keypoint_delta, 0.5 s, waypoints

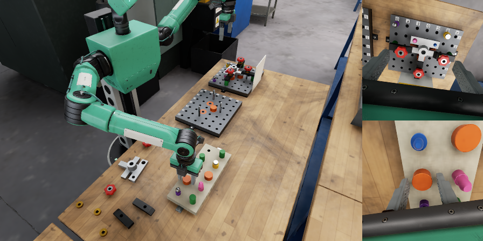R -9 778 514, 0 100 0, 90 0 -44, 47. L 232 538 1306, -1 100 0, 51 0 86, 110. Base. Camera 824, -3 67 74, 100 4 0

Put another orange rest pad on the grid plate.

R499510501501500499501500499 L500500500 B500500500
